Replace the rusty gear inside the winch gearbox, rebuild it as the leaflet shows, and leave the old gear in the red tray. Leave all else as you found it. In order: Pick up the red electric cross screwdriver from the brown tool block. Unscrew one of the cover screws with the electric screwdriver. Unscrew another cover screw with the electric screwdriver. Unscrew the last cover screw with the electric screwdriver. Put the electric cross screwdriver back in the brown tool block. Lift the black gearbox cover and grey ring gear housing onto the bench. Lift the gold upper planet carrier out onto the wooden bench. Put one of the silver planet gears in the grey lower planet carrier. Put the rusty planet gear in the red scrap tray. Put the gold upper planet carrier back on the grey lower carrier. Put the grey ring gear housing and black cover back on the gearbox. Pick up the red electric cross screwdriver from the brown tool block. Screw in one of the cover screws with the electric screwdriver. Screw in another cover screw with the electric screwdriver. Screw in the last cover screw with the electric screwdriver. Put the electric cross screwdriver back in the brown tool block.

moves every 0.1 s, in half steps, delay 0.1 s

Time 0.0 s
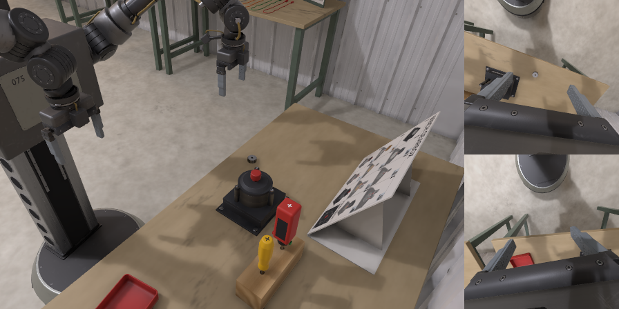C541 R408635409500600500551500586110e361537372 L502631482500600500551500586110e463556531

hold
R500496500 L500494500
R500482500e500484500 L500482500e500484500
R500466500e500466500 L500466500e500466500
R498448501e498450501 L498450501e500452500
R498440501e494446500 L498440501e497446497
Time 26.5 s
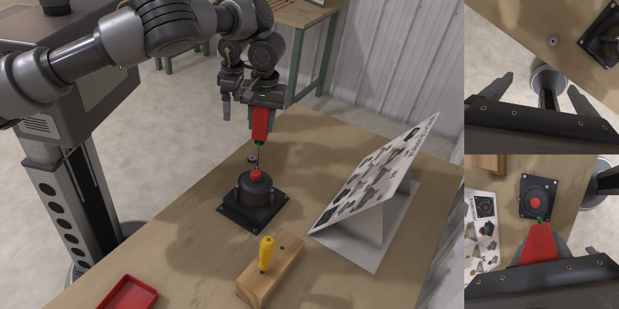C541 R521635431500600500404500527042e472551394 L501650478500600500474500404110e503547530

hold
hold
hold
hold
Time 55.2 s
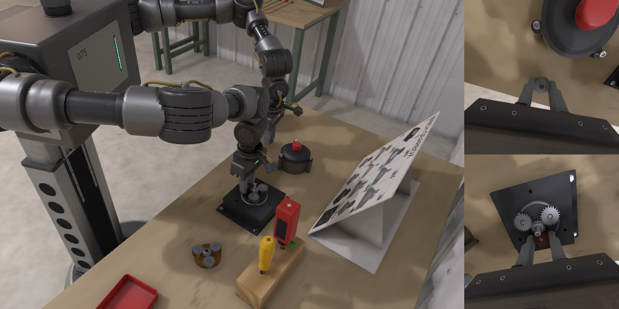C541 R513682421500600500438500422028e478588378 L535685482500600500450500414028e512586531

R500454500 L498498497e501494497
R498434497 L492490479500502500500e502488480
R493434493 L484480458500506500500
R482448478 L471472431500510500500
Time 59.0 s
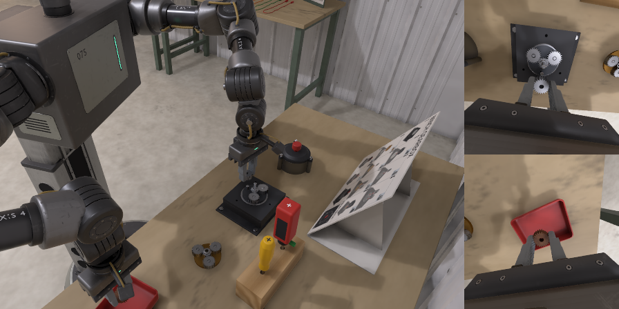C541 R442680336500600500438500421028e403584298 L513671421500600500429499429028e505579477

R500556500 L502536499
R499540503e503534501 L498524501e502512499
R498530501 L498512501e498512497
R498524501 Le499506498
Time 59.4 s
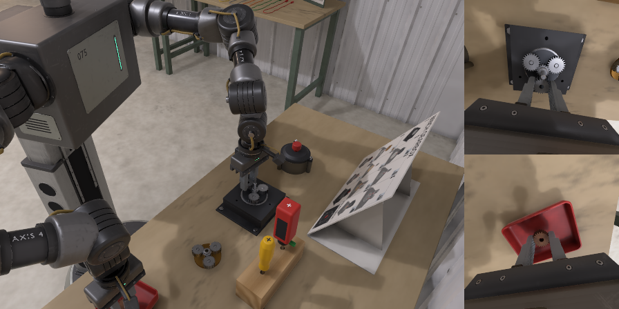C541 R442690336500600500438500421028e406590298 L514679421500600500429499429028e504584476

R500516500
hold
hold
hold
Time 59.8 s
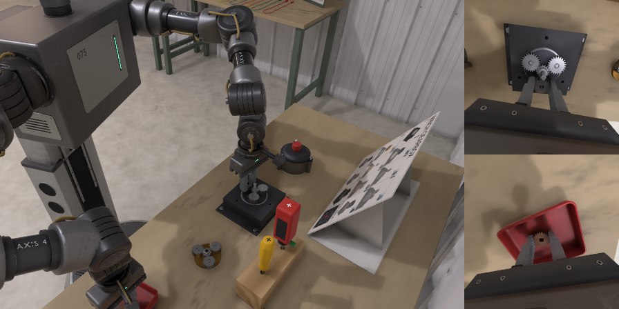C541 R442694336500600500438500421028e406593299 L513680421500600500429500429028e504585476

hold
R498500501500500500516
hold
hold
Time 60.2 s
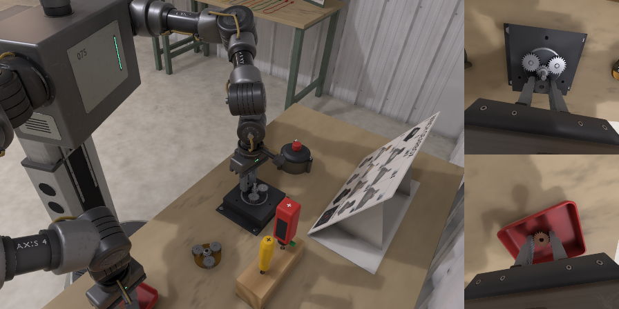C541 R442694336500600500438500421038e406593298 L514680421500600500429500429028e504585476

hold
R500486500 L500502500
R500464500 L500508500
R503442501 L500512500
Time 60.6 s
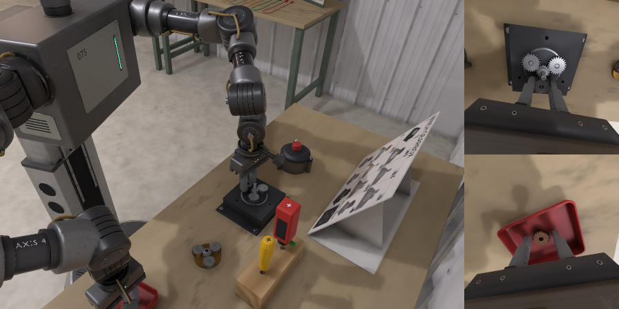C541 R442692336500600500438500421044e406593298 L514680421500600500429500429028e504585476

R505430504 L500514500
R516438514500496500540 L501510502
R533458527501492502540
R552482543499488503540 L501502502
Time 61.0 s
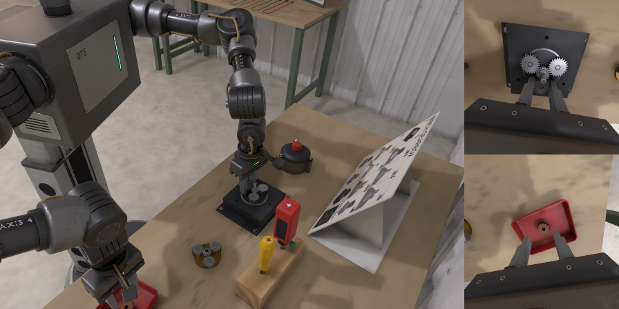C541 R444680338501600500439500421044e404587298 L514682421500600500429500429028e504586475

R572496556498484501540e608486534
R583506566500482500530e616490543
R590508574500480500500
R592508577500478500500
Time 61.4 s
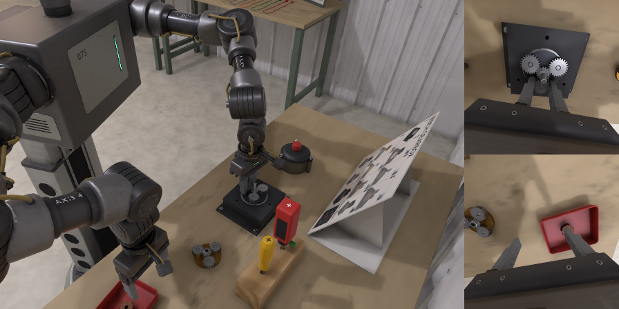C541 R457680348500600500448499415088e422585304 L514682421500600500429499429028e504587476

R596510579500478500500
R595510578502478499500
R592508573502480499500
R578508565502482499500
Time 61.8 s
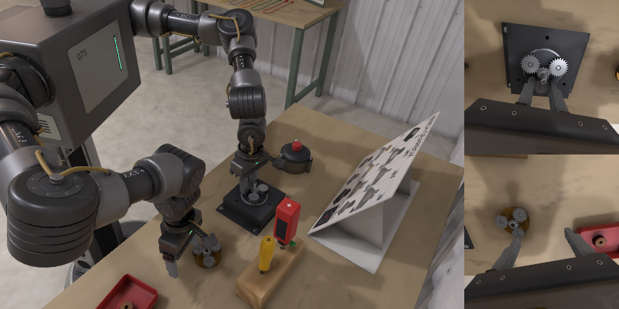C541 R475682363500600500461500408088e443586317 L514682421500600500429499429028e504587476

R561506549500486500500
R539504532499490498500e536494536
R518500515e517496520
Re504496507
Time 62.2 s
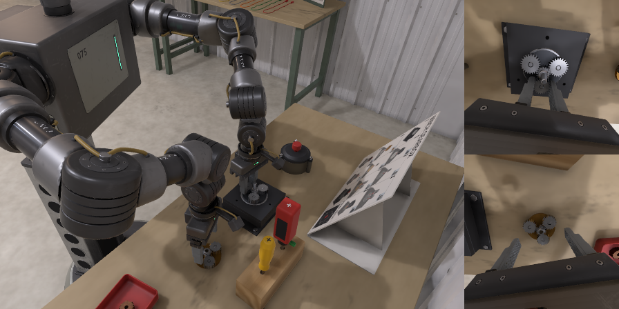C541 R486683372500600500469499405088e455587327 L514682421500600500429499429028e504586476

hold
hold
hold
hold
hold
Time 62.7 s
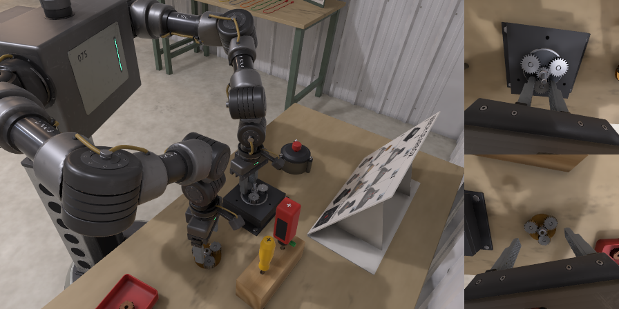C541 R486683372500600500469500405088e455586328 L514682421500600500429499429028e504587476

L500500500500500500516
hold
hold
hold
R498504501 L500496500
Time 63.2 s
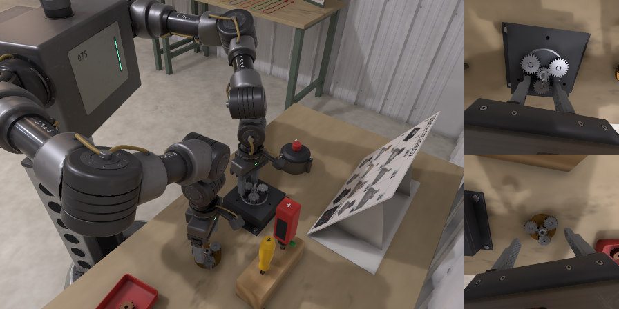C541 R486683372500600500469500405088e455586328 L514682421500600500429499429044e504587476

R495520503 L498476501
R490536504501502502500 L500450500
R490546504 L504432502
R494548501 L508428509500500500540
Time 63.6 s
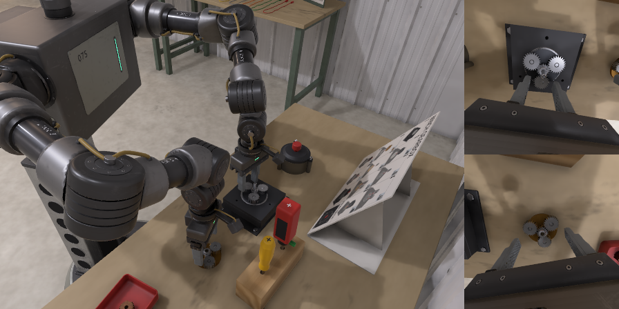C541 R485687372500600500468500405088e456589328 L514676421500600499429499429044e505584477

R498542501 L521442522500498500540
R500534500 L539460540500496500540
R500520500 L558476560500494500540
R501508502499500498460 L574482574500494500540
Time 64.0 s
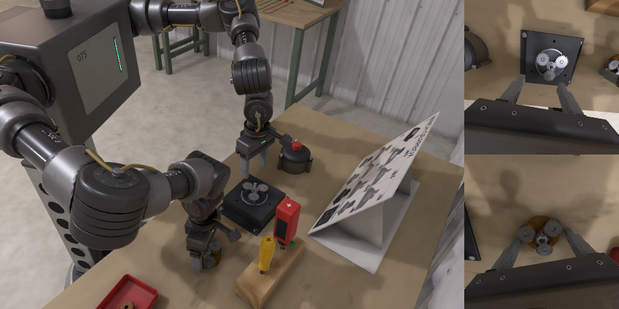C541 R485695372499600500468500405088e456595329 L519666426500600499431500428073e506576481

R501500502499500498460 L585486584500494500530
R500500500500500500460 L587492587500494500500
R499500498500500500460 L589500591500492500500
R500500500500500500490 L590508588500492500500
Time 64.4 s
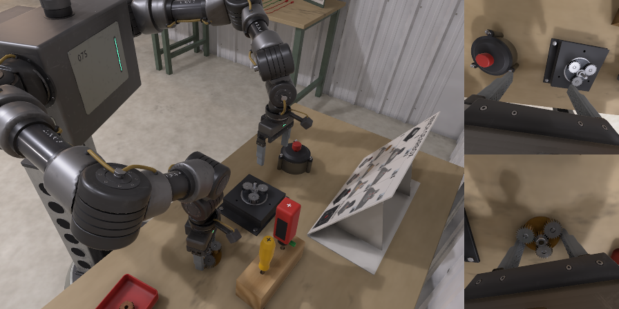C541 R485695373500600500468500405072e456595329 L534664442500600499434499425110e509574493

R500500500500500500490 L588516585500494500500
R500500500500500500490 L582518579502494499500
L565516568502494499500
L548512550
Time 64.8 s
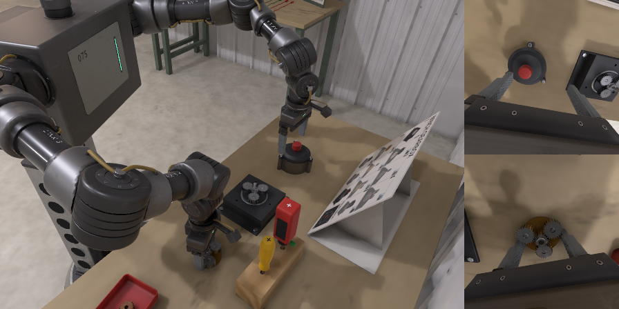C541 R485695373500600500468500405071e456595329 L551667458500600500437499422110e511577501

L526506526
L511502510
hold
hold
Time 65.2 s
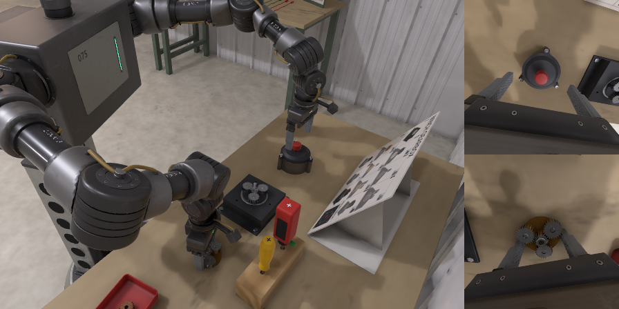C541 R485695373500600500468500405071e456595329 L555668463500600500438500422110e512578503

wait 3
R501478502 L502522499500498500500
R504454507500502500500 L502546499500496500500
R514436519502504499500 L502570499
R524430535500508500500 L501576502
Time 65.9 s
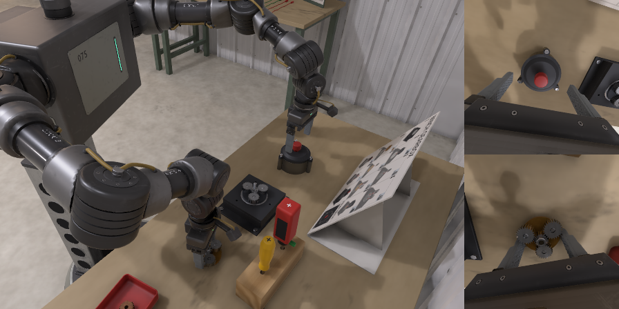C541 R485692373500600500468500405071e456593329 L556672462500600500439500421110e512581502

R538428554500510500500e533450543 L501574502500500500500
R549426568500514500500e543450563 L499566503
R556426579500516500500e547440577 L500550500
R556428583500518500500e545436585 L499538503
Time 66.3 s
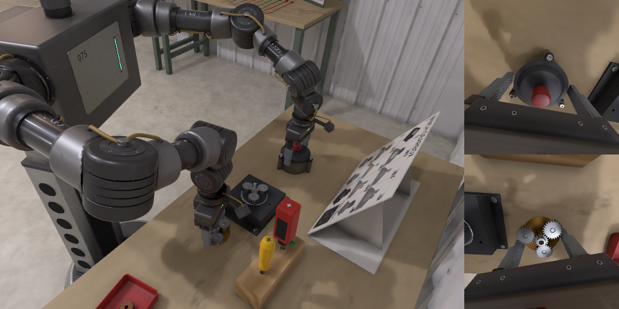C541 R491679382500600500462500408071e461584336 L556686462499600500439500421110e512591499

R561436587500518500500e544446590 L500518500
R563452590500518500500e542470594 L498508501500500500460
R566468596502520499500e541488601 L499500498500500500460
R566480596501520497500e537494606 L500500500500500500460
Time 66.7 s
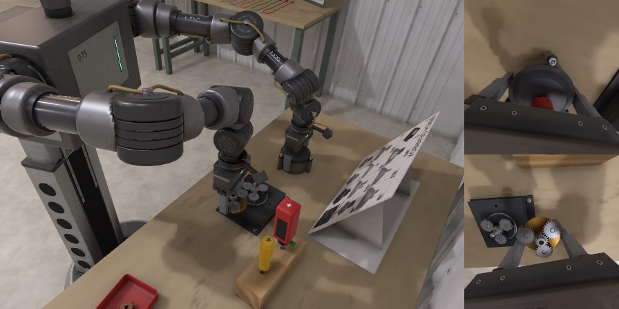C541 R503667398499600500451500413071e470575353 L556691463500600500439500421110e512595498

R560488585499518498500e529488600 L500498500500500500460
R549492568499514498500e521486591 L498500501500500500490
R533502546499510498500 L498500501500500500490
R519512526 L500500500500500500490
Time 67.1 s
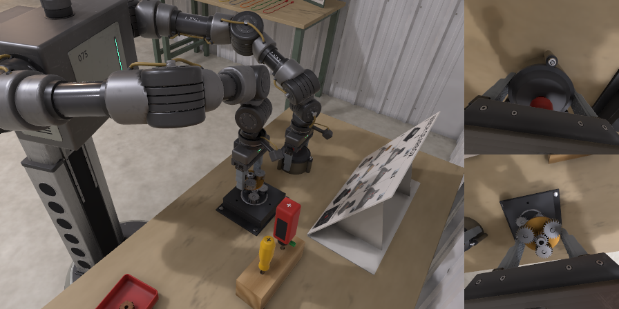C541 R514665415500600500441500419071e476573372 L556691463499600500439500421100e512595497

R507512512502502499500
R504504502
hold
hold
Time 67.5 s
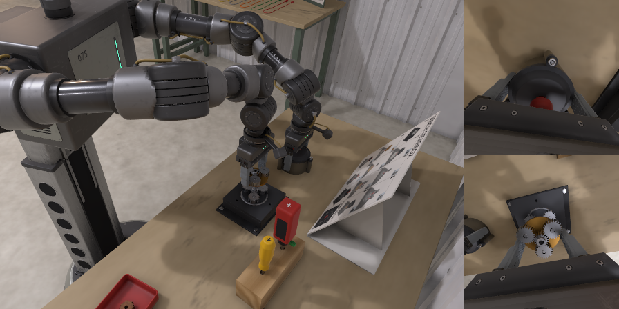C541 R517667418500600501439500421071e477575377 L556691463499600500439500421100e512595497

hold
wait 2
R498508501
R498518501500502500500
R498524501
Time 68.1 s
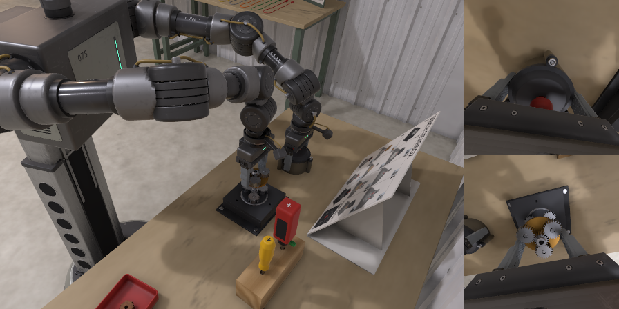C541 R517668418500600501439501421071e477575377 L556691463499600500439500421100e512595497

R500522500
R500520500
R500522500
R500524500
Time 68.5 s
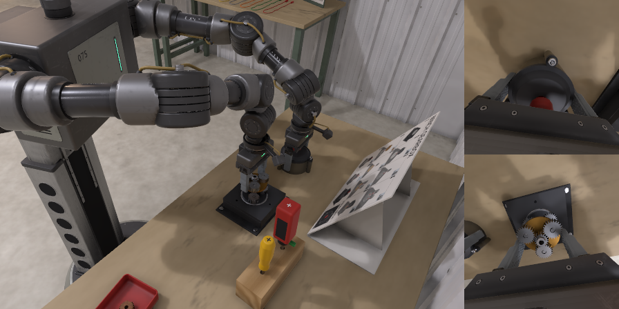C541 R517673418500600501438501421071e478579377 L556691463500600500439500421100e512595497

R500524500
R498522501
R498518501
L498498501
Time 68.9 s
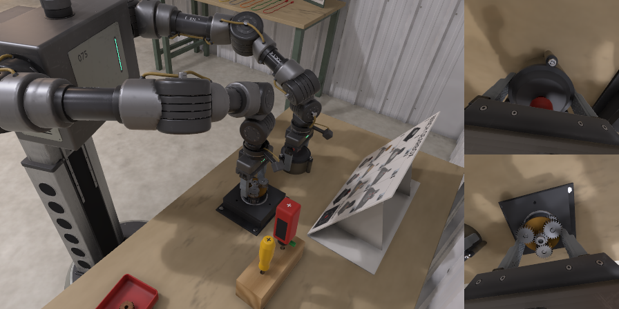C541 R517678418500600501438501421071e478583377 L556691463500600500439500421100e512595497

hold
hold
R498500501
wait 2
R498502501500500500517
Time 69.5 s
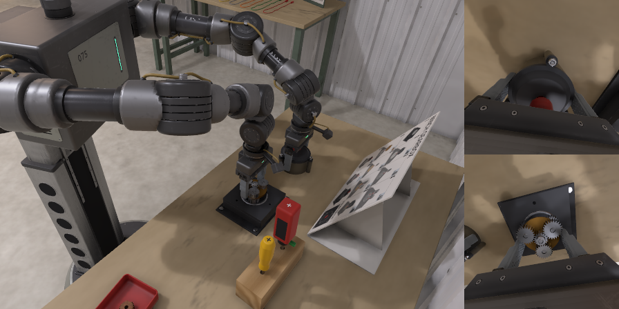C541 R517679418500600501438501421071e478583378 L556691463500600500439500421100e512595497

hold
hold
hold
R500500500
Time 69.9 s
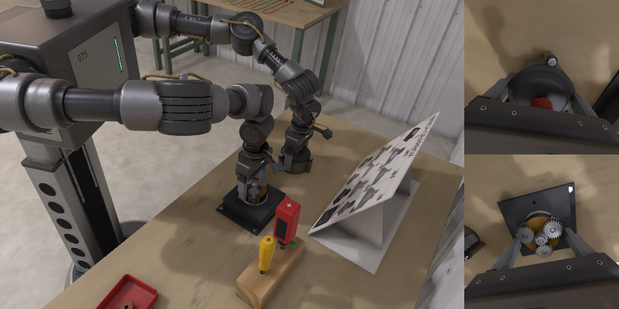C541 R517679418500600500438500421088e478584378 L556691463500600500439500421100e512595497

hold
R500486500 L500488500
R500462500 L500466500
R500436496 L494442494
R500418488 L485420483
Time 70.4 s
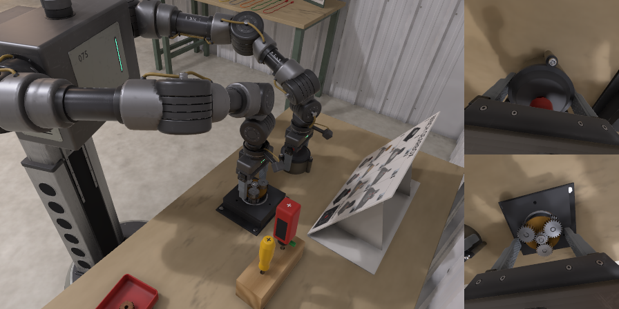C541 R517678418500600501438501421088e478582377 L556691463499600500439500421100e512594498

R502412473500500500478 L471408468
R509418450 L459412452
R515424429 L451422439e492446479
R523422415 L443428430e489450471
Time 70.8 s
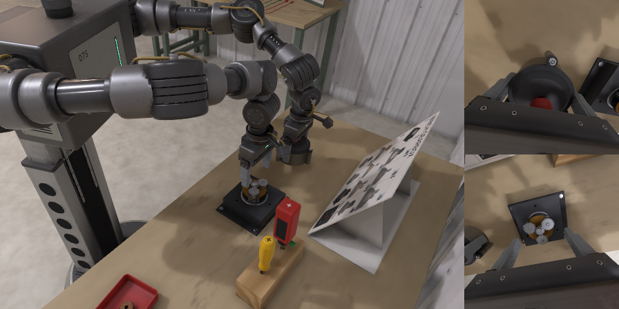C541 R519661414500600500438500421088e476572373 L552676458500600500439500420100e512584499

R525418412 L439428425e486450466
R524416410e474436476 L436430422499502498500e483456461
R524418410e473434486 L429440419e481466453
R524424405499502498500e476446491 L428454418e481472446
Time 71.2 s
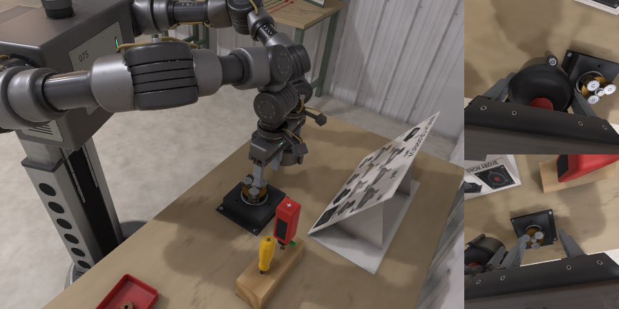C541 R524646397500600501438501421066e471561367 L541665444500600500439500421100e510576493

R528438401e485468491 L426468414e472470435
R529458395e494488494 L428478413500502500500e469476430
R527476403 L434484421e471486433
R520490422 L443488434e474496443
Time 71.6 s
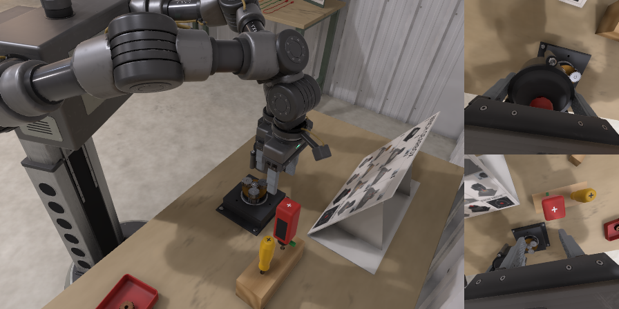C541 R529635381500600501438501422066e468554365 L530660430500600500439500421100e505571482

R513496452 L457494454e481502458
R505498481 L472504473e488506472
L486506490e494504487
L493500497e497502492
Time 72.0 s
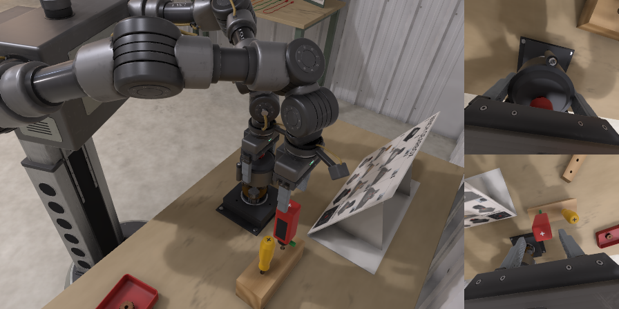C541 R533633367500600501437501422066e469555365 L519661417500600500438500421100e501572473

R498498501 Le499498498
hold
hold
hold
